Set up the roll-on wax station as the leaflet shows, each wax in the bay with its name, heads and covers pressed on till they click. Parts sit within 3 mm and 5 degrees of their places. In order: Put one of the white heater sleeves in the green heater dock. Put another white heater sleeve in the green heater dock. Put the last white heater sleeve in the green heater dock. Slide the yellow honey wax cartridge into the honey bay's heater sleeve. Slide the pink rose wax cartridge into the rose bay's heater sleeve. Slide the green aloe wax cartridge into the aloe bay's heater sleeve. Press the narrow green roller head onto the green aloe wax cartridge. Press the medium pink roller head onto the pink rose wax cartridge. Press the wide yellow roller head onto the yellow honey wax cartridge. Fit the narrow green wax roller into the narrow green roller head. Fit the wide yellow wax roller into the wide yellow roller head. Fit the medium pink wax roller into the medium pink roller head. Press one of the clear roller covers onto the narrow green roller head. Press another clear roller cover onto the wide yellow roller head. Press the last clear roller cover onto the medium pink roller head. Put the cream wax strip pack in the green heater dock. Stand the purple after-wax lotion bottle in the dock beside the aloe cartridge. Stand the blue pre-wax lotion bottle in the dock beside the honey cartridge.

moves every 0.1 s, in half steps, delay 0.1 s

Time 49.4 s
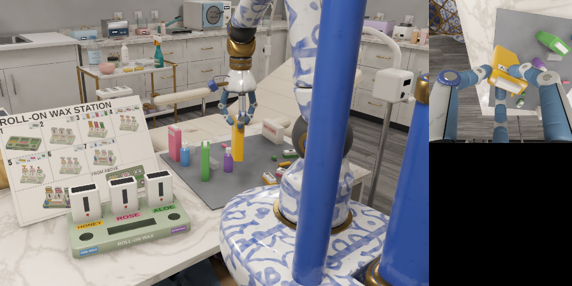C523 R516590503500600500492500600028t500478645i518511646m481511646e536486436

R409492464500534500500
R402492464500536500500i485495493m517493492
R401492463500536500500
R401492463500536500500
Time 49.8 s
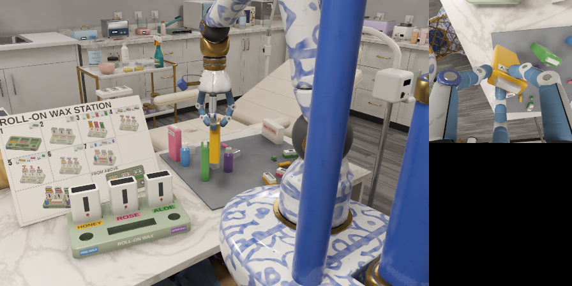C523 R498589496501600500515500599028t500478645i518511646m481512646e531486434

R400492460500536500500
R401492461502536501500
R402492464501536503500
R401494463499536502500
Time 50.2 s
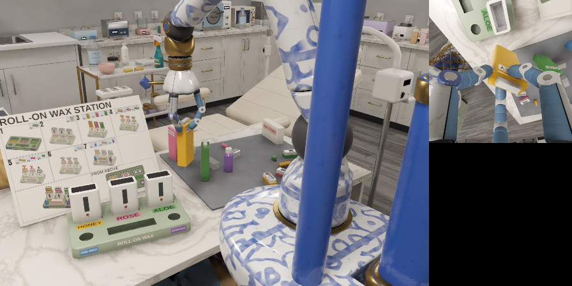C523 R474587487501600500543500590028t500479645i518511646m481512646e520489432

R401494463500536500500
R399494462502536501500
R401492463501536503500
R402492464499536502500
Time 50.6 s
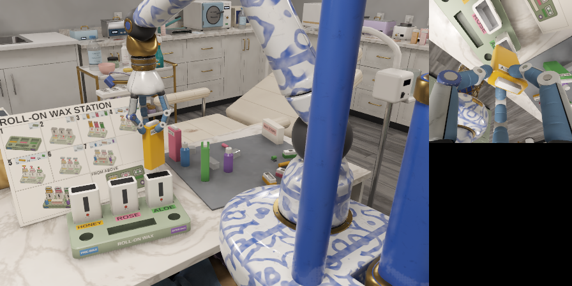C523 R455586480501600500563499578028t500479645i518511646m481512646e511493430

R402492464499536502500e437538483
R401494463502536501500
R401496461502536501500
R404504464499536502500
